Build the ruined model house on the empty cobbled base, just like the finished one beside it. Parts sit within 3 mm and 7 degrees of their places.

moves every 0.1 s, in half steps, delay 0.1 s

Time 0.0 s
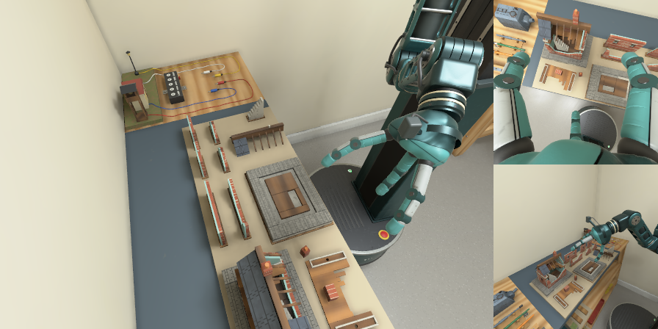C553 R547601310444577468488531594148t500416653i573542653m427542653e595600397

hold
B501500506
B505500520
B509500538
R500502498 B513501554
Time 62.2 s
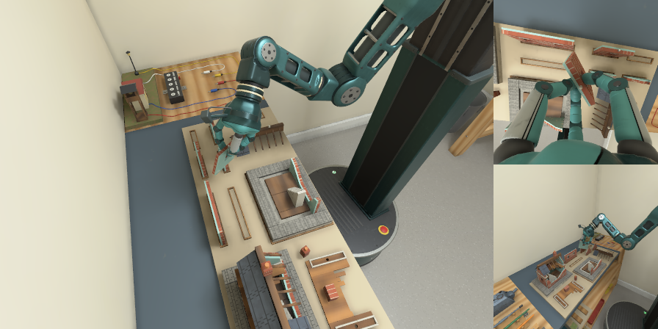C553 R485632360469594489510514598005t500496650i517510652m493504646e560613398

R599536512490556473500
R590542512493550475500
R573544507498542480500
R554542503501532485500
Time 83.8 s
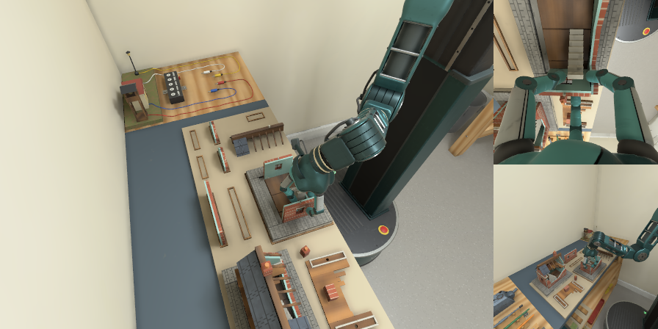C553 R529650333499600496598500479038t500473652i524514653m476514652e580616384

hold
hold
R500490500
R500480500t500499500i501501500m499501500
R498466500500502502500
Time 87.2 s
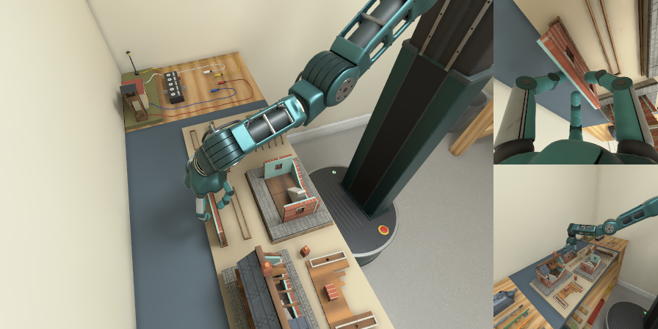C553 R469653331496598482573491433031t500475651i520511651m480512651e537584367

Rt500496502i506504503m494503503
Rt500501502i500500502m499500503
Rt500500502i504503502m499500503
Rt500503501i502501501
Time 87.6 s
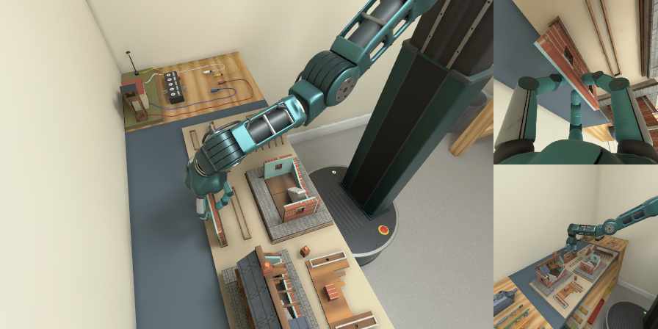C553 R469653331496598482573491433028t500477652i519511652m481511652e537584367

Rt500505500m505497500
Rt500505500m505497500
Rt500505500m505497500
Rt500505500m505497500
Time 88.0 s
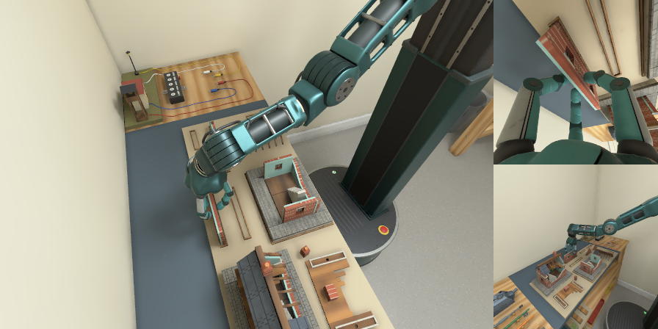C553 R469654331496598482573491433023t500482652i520512653m485509653e537584367

Rt500505500m505497500
Rt500505500m505497500
Rt500505500m505497500
Rt500505500m505497499
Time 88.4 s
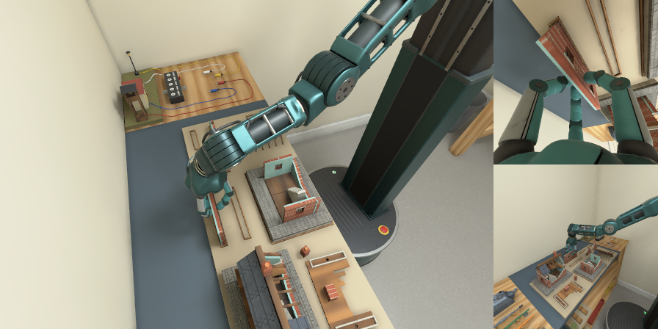C553 R469654331496598482573491433015t500488653i520512653m490506653e537584367

Rt500505500m505497499
Ri499500500m502499499
Rt500509495i487493494m513493492
Rt500516490i478487488m521488484
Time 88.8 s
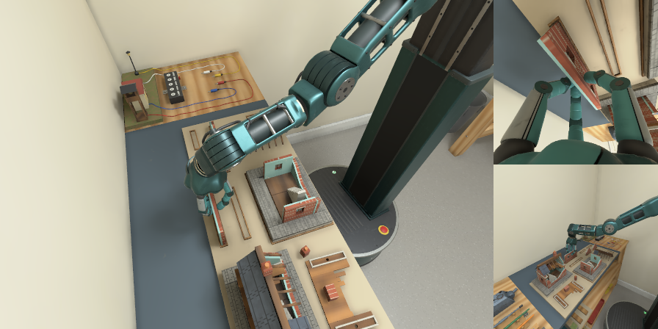C553 R469653331496598482573491433010t500492653i521512653m493504653e537584367

Rt500514490i480489489m520488485
Rt500516490i479488488m522487483
Rt500516490m522487483
Rt500516489i478488487m523487482
Rt500517489
Ri477487486m524486481
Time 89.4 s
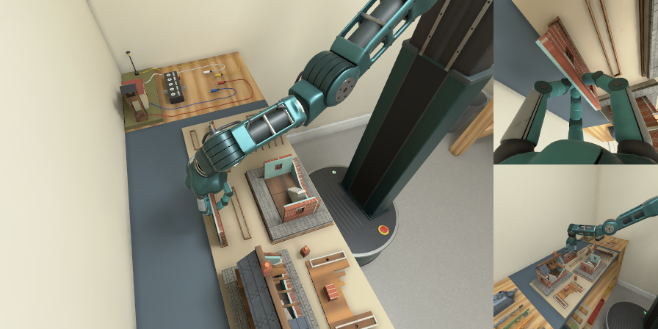C553 R469654331496598483573491433006t500493651i517510651m495503652e537584367

Rt500518489
Rt500518488i476486485m525486480
R500490500t500519488i476486484m525485479e498486498
R500474500i475486484e498470498
R498456500500500500500t500520487i475485483m526485478e498456498
R500444502i474485483m527484478e500456500
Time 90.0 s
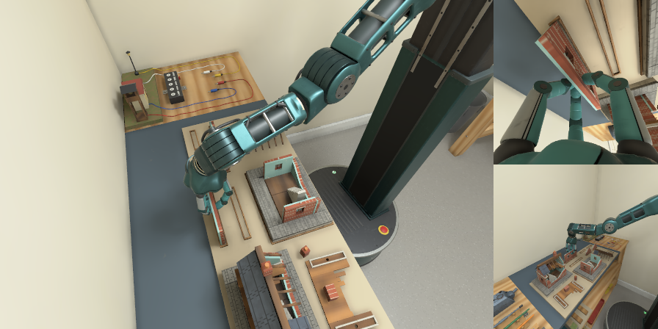C553 R468651331496598483573491433005t500494651i517510651m495503652e537582367

R500440502t500522485i472484480m529483474e502456502
R502444502e502456500
R502452500e500454498
R502464500e498452498
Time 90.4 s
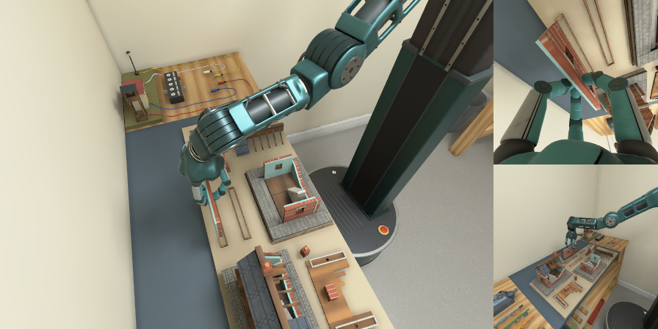C553 R468639331496598483573491433005t500494651i517510651m495503652e537572367

R500480500e497464496
hold
hold
hold
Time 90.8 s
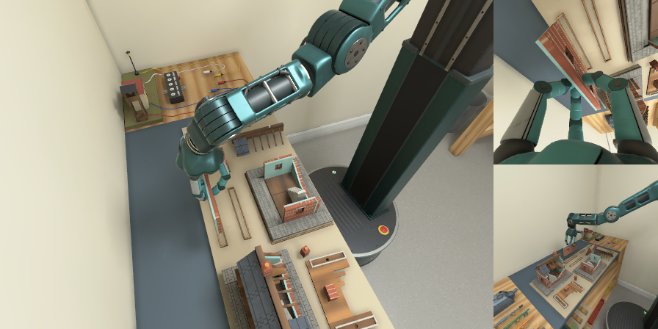C553 R469635331497598483573491433005t500494651i517510651m495503652e537565367

R500498500
hold
R502498500500504500500
R504498501500510502500
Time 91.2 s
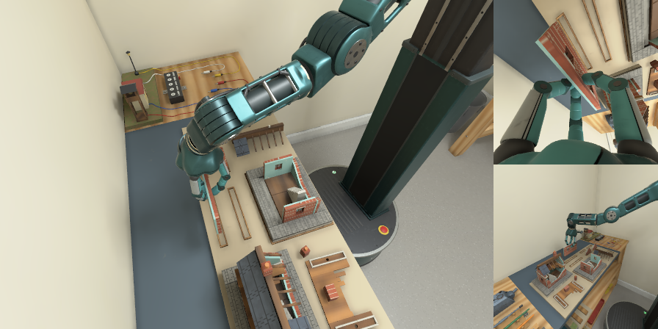C553 R469635331496598483573491433005t500494651i517510651m495503652e537565367

R508498500499518506500
R513500501495528507500
R517502503493542508500
R519502502491554508500
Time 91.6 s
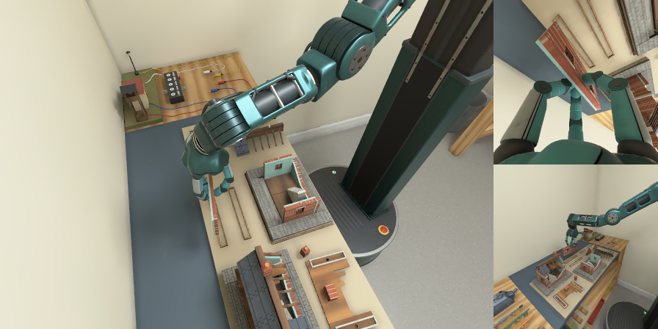C553 R470635331490598482562492422005t500494651i517510651m495503652e540568367

R521504502489560506500
R521506502486564503500
R519508502484566501500
R517508503482564500500
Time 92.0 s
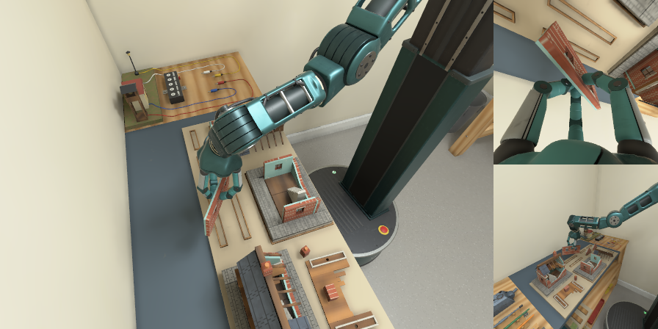C553 R474636332477595481522486403005t500494651i517510651m495503652e543571366

R519510502481564498500
R517510503478564494500
R516510501478562492500
R516512501478562492500
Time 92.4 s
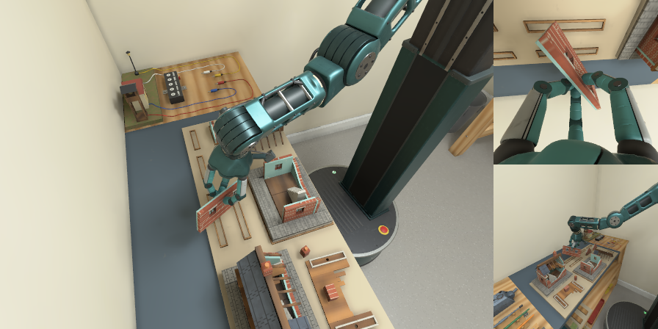C553 R478639332470593480476472407005t500494651i517510651m495503652e543572367

R516512501476562491500
R517512503475562489500
R519512502477562487500
R519512502477562487500
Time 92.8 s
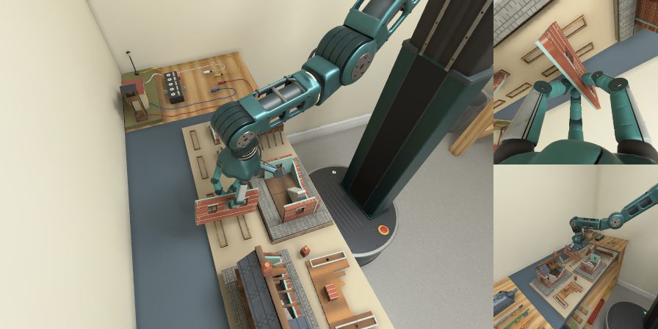C553 R481641332467592479437461433005t500494651i517510651m495503652e543574370

R521512504478562484500
R523510503480562484500
R525508503482562481500
R530506506485562479500
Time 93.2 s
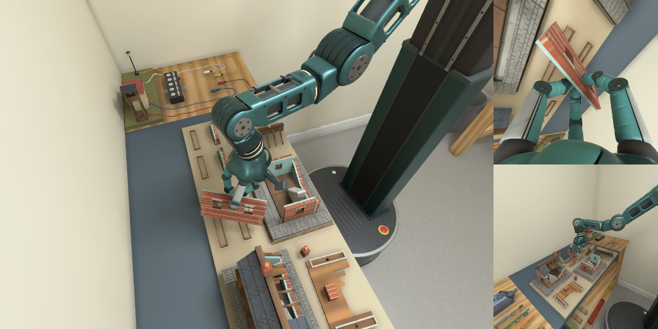C553 R486644333467592480411463475005t500494651i517510651m495503652e544577374

R532502508489562478500
R537500511493562477500
R542496514499562476500
R544494515505560474500
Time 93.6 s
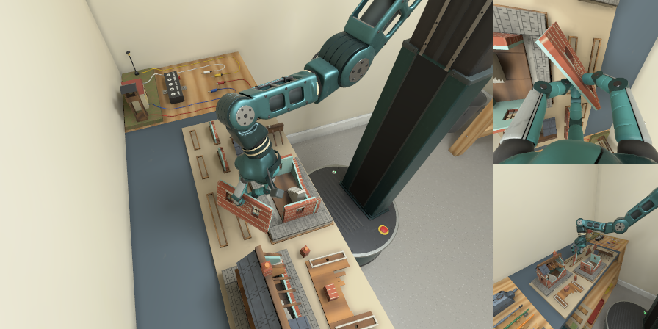C553 R493645335475596487404478520005t500494651i517510651m495503652e547582378

R549494520511558473500
R550498524517556474500
R547502527520546477500
R541508528519536482500
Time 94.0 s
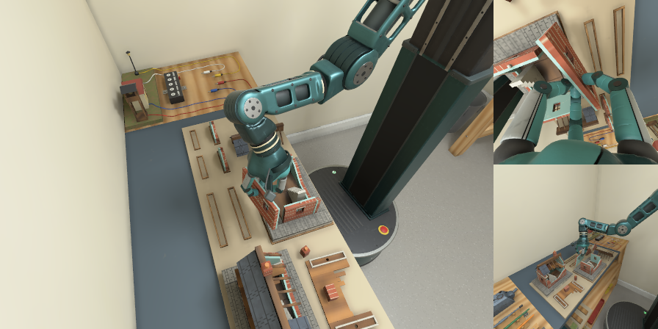C553 R504644339492600503418491556005t500494651i517510651m495503652e551585381

R532512524516524487500
R520512518511514494500
R508506511505506497500
R503502504
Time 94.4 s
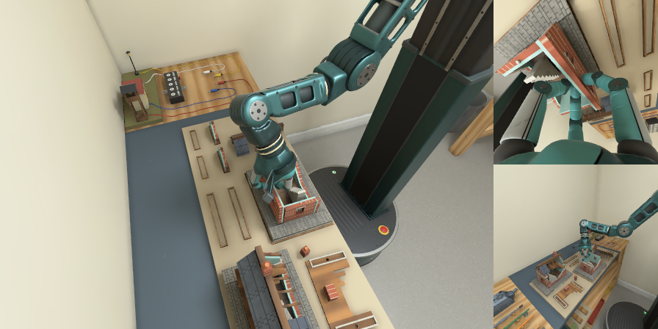C553 R510647344501599514427491567005t500494651i517510651m495503652e553587382

hold
hold
R502500502498498502500
R505502503
R505506503498500502500
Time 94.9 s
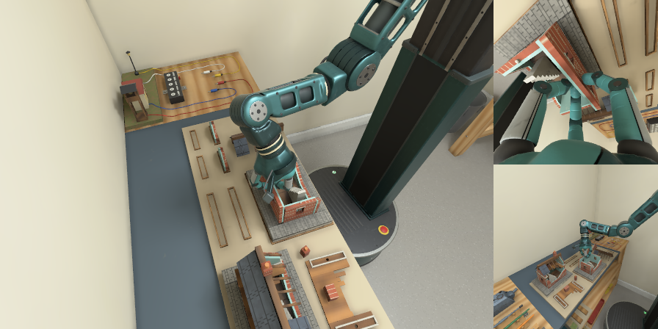C553 R510647344501599514426491567005t500494651i517510651m495503652e553587382

R500508502
R498508502
R499506504
R498506502502500502500
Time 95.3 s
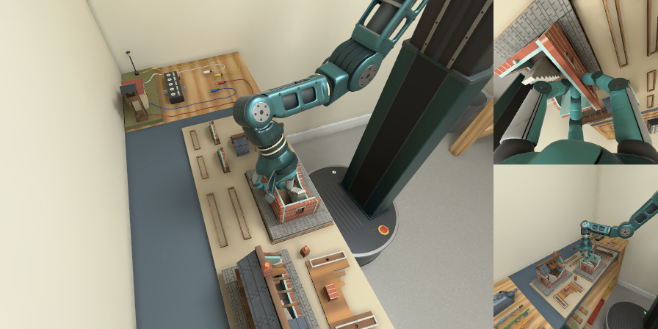C553 R511648345500599513427491567005t500494651i517510651m495503652e554588383

R500508500
R501508496504500501500
R503508493507500503500
hold
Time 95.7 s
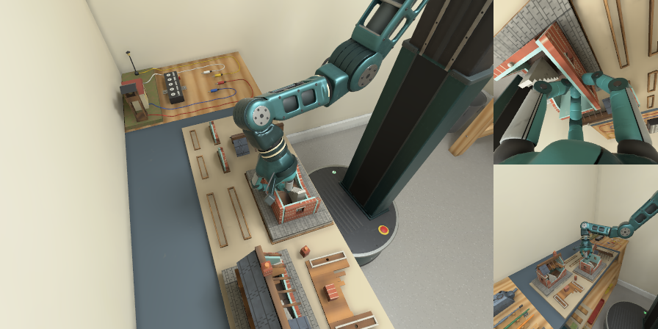C553 R510650345499599515427489567005t500494651i517510651m495503652e554588382

Ri472484481
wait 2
R500502500t500518487i475485483m525485478
Rt500503495i486492493m509495491
Rt500486500i501500499m489506499
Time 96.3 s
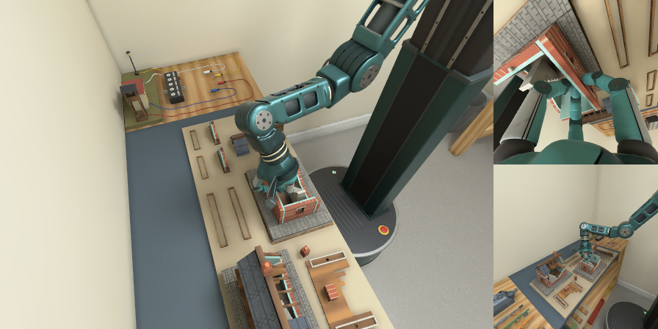C553 R511651344498599517427487567005t500494651i517510651m495503651e554588381

Rt500481502i506504501m482510501
Rt500481503i507504501m480511502
Ri507504502m484509502
Rt500496500i503501501m495503501
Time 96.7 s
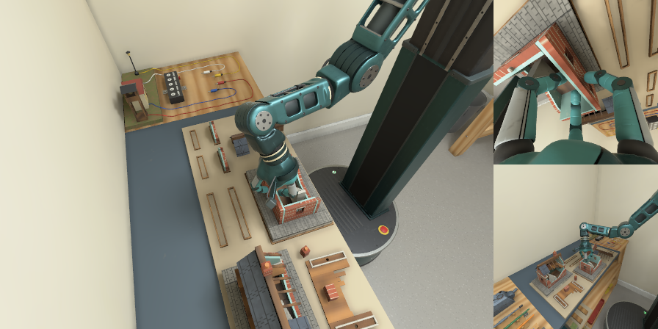C553 R511651344498599517427487567034t500475652i522513652m478512652e554588381

hold
Rt500501500i499499500m502499500
Rm502499500
hold
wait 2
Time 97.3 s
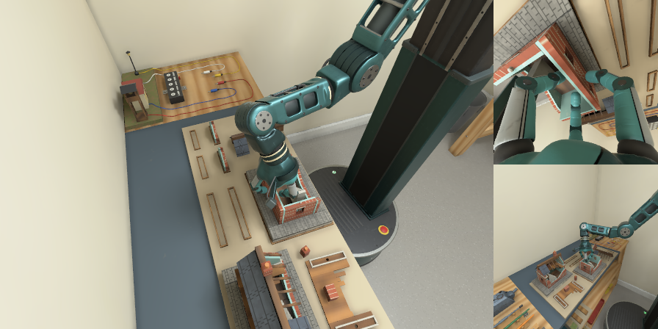C553 R511651344498599517427487567037t500473652i523513652m477513652e554588381

R500492500
R500482500t500497500i503502500m497502500
R502468500t500493500i506503500m494503500
R502458498
R507458484495502503500
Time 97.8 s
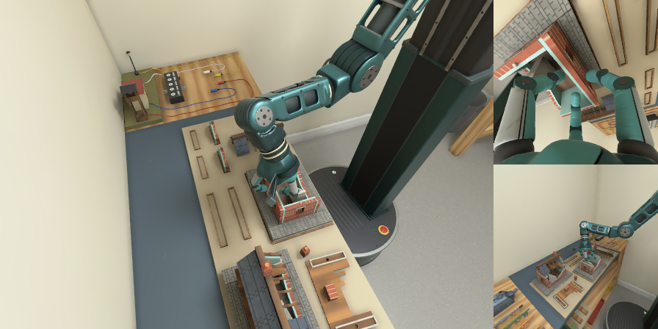C553 R511647344498599517427487567042t500471652i525515652m475515652e555588382

R514464468489506504500
R522474450483510508500
R529482435478514511500
R533490424474518512500
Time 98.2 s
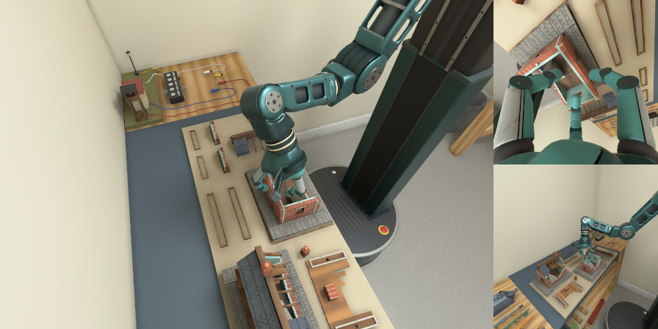C553 R513640338495599510430490571050t500467652i529517652m471517652e558589382

R536496419471518510500
R539504414471518508500
R541514412471520506500
R541526414474522503500
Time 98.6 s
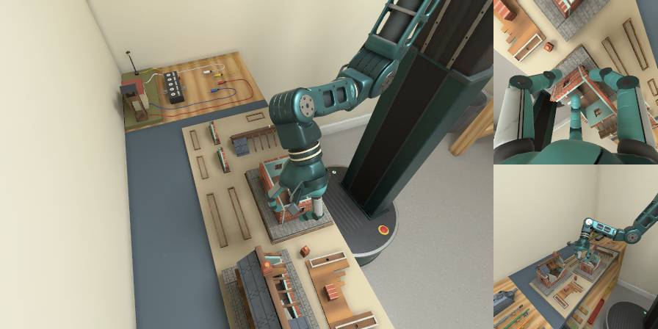C553 R520638321488599492440499580050t500466652i529517652m471517652e566593382

R543536415482524500500
R543540415489524494500
R542542416494524491500
R540540416498524490500
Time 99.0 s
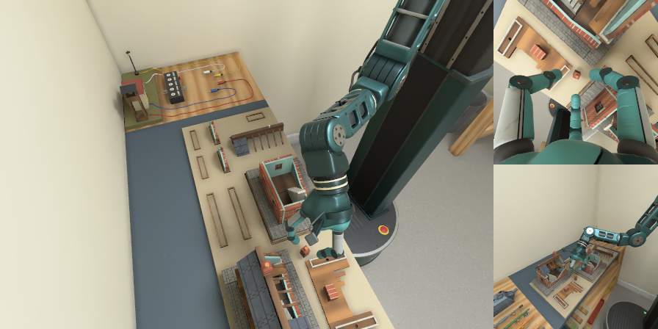C553 R530645302486597481455511588050t500466652i529517652m471517652e572594379

R536536421502522489500
R531530434504518491500
R524528450505514493500
R516522468503510495500
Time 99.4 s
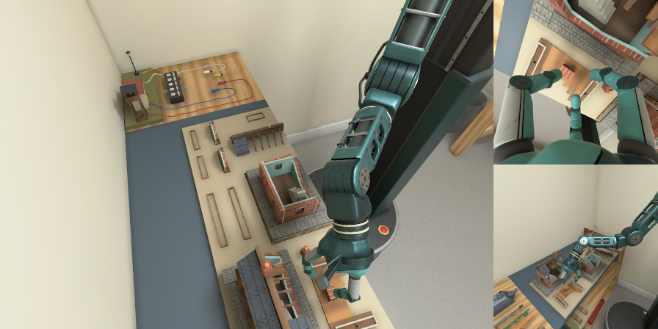C553 R537653286490598484470512595051t500466652i529517652m471517652e571589368

R508514482504506497500
hold
hold
hold
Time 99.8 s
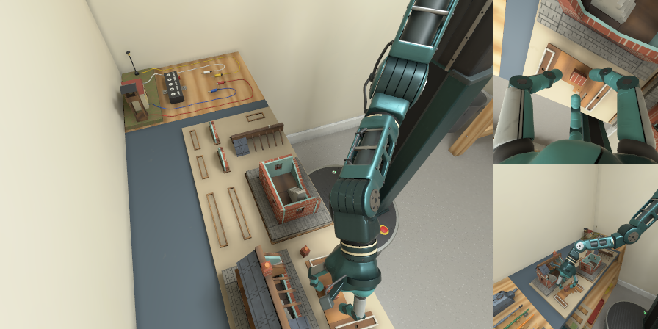C553 R540656281492599487476510596051t500466652i529517652m471517652e571585362

R500514502
R500526502498500500500
R500534502
R500532500t500502500i498499500m502499500
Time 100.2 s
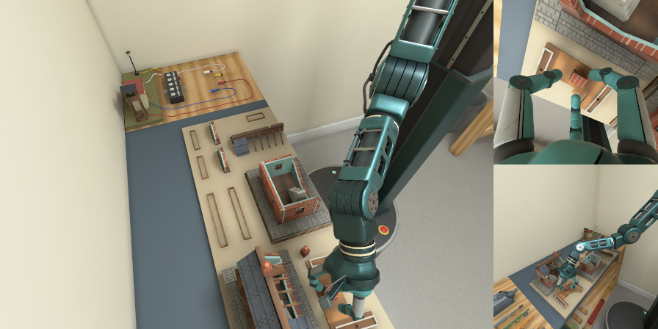C553 R540659281492599487475511596051t500466652i529517652m471517652e570585362

R500524500i497498499m503498499
R500514500t500506499i492495498m508495498
Rt500501500i499499500m501499500
Rt500505499i495497499m505497499
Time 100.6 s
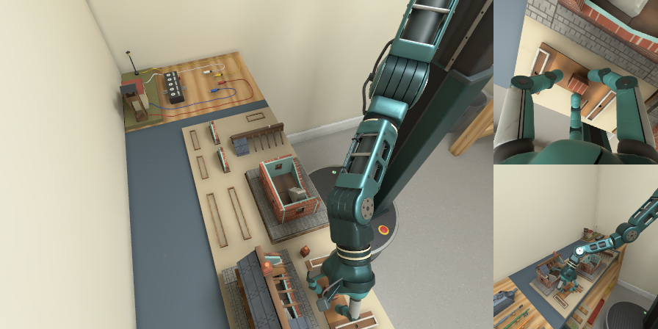C553 R540664281492599486475511596044t500469652i526515652m474515652e569583360

Rt500499500i503502501m497502501
Rt500504501i498499501m502499501
Rt500503501i498499501m502499501
hold
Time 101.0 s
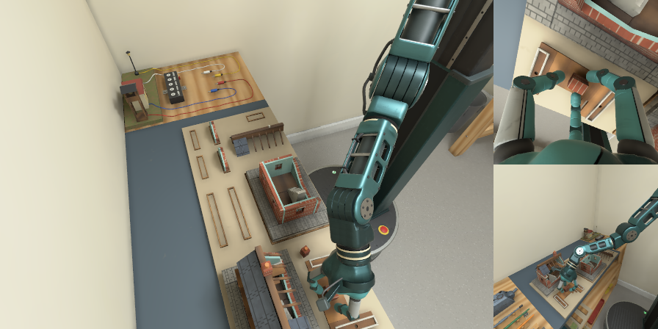C553 R540664281492599486475511596039t500472652i524514652m476514652e569583360

Rt500505500i496498500m504498500
Rt500505500i496498500m504498500
Rt500505500i496498500m504498500
Rt500505500i496498500m504498500
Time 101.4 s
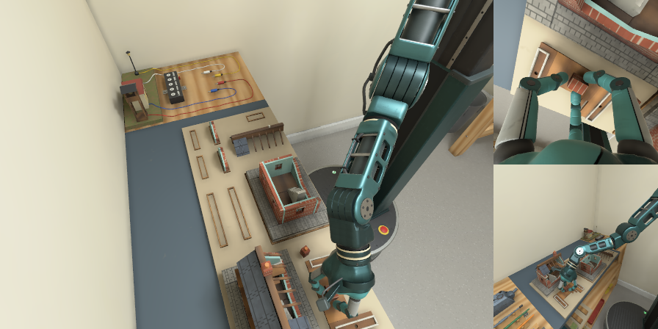C553 R540664282492599486475511596029t500478653i520511652m480511652e569583360

Rt500505500i496498500m504498500
Rt500505500i496498500m504498500
Rt500501499i499499499m501499499
Rt500505498i494496497m506496497
Rt500508496i489493494m511494494
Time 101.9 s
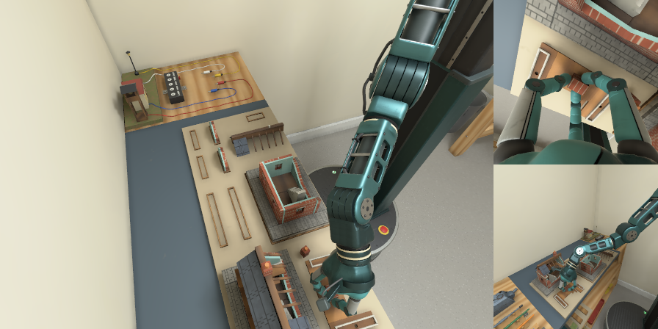C553 R540664282492599486475511596022t500483652i517510653m483510652e569583360

Rt500511495i486492493m514492493
R500500500i486492493
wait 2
R500492500i487493493
R500484500i487493493
R500476500
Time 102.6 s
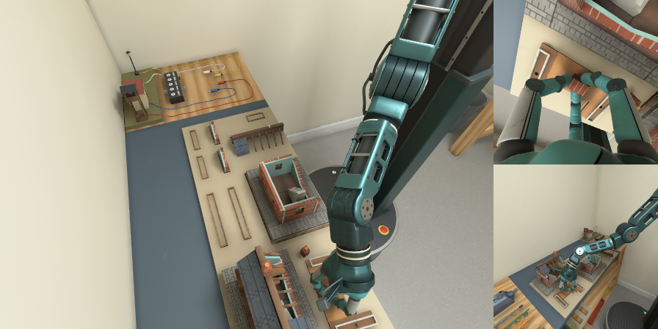C553 R540664281492599486475511596018t500484652i516509652m484509652e570584360

R500468500
R500468500
R500474502
R500486500
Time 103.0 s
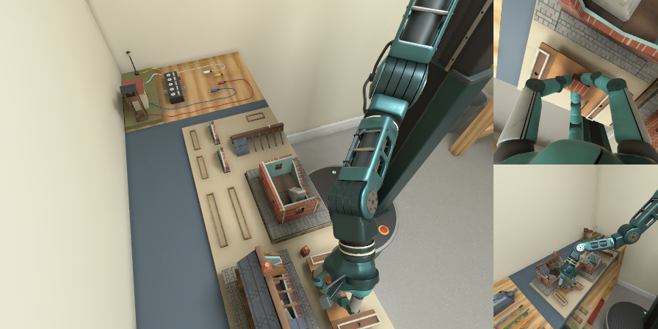C553 R540658281491599486475511596018t500485652i516509652m484509652e571586363

hold
hold
R500498500
Rt500507496i486493493m514493493
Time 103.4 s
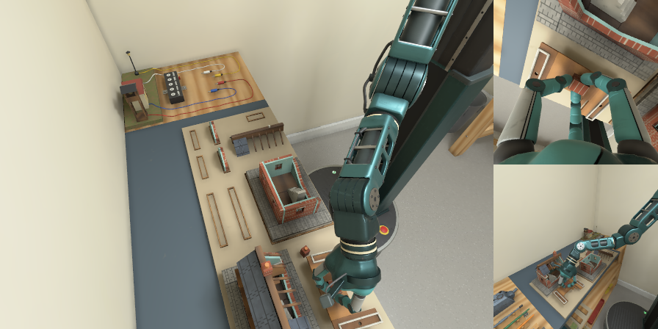C553 R540656281492599486475511596018t500485652i516509652m484509652e571586363

R498494502i486494493m514493493
R498488502i486494493m514493493
R495476505498498502500i486494493m514494493
R492462512497496507500t500507497i486494493m514494493
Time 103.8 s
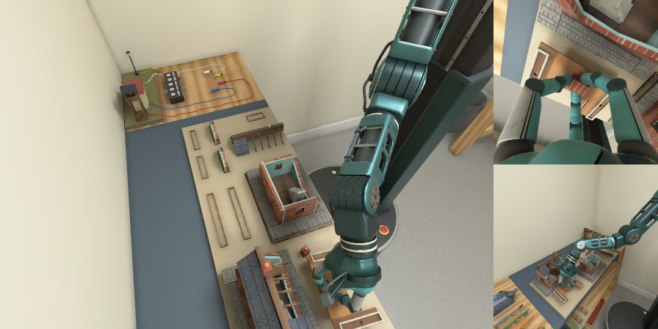C553 R540654282491599486475511596018t500485651i516509652m484509652e571586363

R486450530495496507500i486494493m514494493
R481440547497498507500i486494493m514494493
R477438564499498504500i486494493m514494493
R473442575498500502500i486494493m514494493
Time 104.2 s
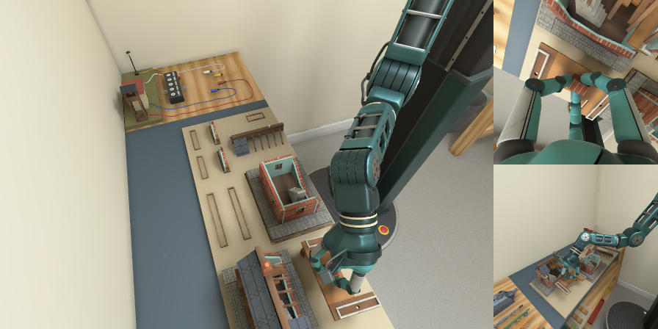C553 R536643289487598483472513595018t500485651i516509652m484509652e573591371

R471450584500500502500i486494493m514494493
R468460589i486494493m514494493
R464472591i486494493m514494493
R463484594504500499500i486494493m514494493
